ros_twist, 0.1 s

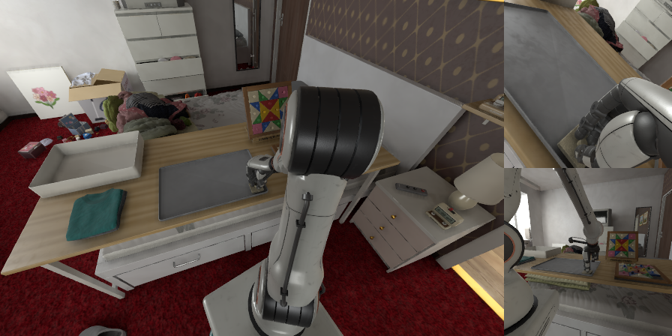R 489 -189 37, 4 1 -100, 99 14 5, 6, tips 21 52 176, 34 78 178, 9 79 177, -14 57 87, -30 57 79. Base. Camera 10 115 728, 60 -35 -72, -50 -86 0

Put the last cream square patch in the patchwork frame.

twist: {linear: {x: 0.002, y: -0.001, z: 0.019}, angular: {x: 0.00, y: 0.00, z: 0.00}}
gripper: {position: 0.000}
thumb: {thumb_x: 0.000, thumb_y: 0.000, thumb_z: 0.000}
index: {index_x: 0.000, index_y: 0.000, index_z: 0.000}
middle: {middle_x: 0.000, middle_y: 0.000, middle_z: 0.000}
ring: {ring_x: 0.000, ring_y: 0.000, ring_z: 0.000}
little: {little_x: 0.000, little_y: 0.000, little_z: 0.000}
cmd_vel: {linear: {x: 0.000, y: 0.000}, angular: {z: 0.00}}
